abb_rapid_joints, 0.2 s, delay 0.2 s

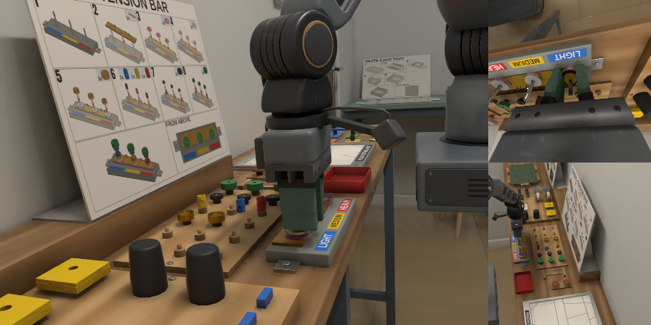R joints -60 39 96 0 45 61, 303 420 39, 0 -1 -100, 2 100 -1, 22. Torso joints 483. Camera 182 906 202, 36 -91 -19, -93 -35 -8
MoveAbsJ [-59.9,38.8,96.5,-0.1,45.3,61.1], vmax, fine, tool0;
g_MoveTo 22.5;
Set_torso [483.1];

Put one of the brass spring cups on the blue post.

MoveAbsJ [-60.0,39.5,96.4,-0.1,44.5,61.2], vmax, fine, tool0;
g_MoveTo 32.5;
